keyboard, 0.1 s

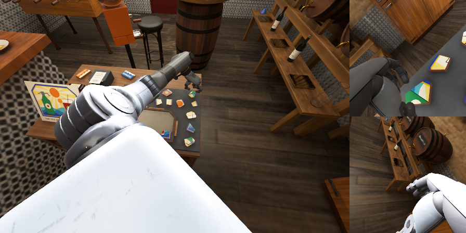R 532 166 107, 0 100 0, 73 0 68, 96, tips 17 -13 122, 29 106 123, 6 107 125, -18 107 121. L 123 648 622, 3 100 1, -96 2 28, 23, tips 17 -19 108, 26 -73 109, 6 -44 75, -13 -41 67. Base. Head 47 57. Camera 1512, 0 84 54, 100 0 0

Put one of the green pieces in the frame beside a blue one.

L> d1 f4 s2 x1
